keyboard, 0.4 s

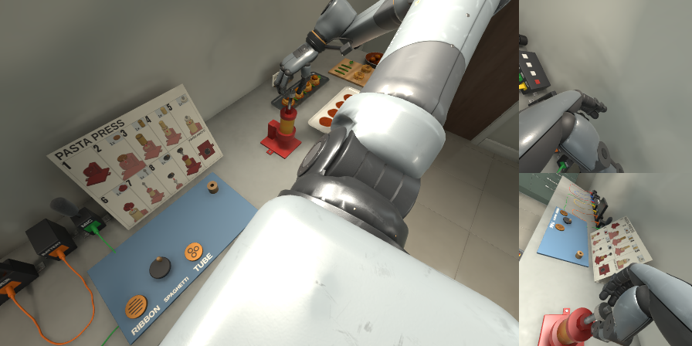R 106 419 615, -1 100 1, -96 -1 -29, 34, tips 16 21 124, 26 72 124, 6 72 124, -13 40 67. L -509 186 -68, 7 -4 100, 93 -36 -8, 96, tips 17 13 122, 29 -106 123, 6 -107 125, -18 -107 121. Base. Head -56 55. Camera 681, 0 82 57, 100 0 0

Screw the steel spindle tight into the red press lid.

R> d1 f1 w1 q45 x1
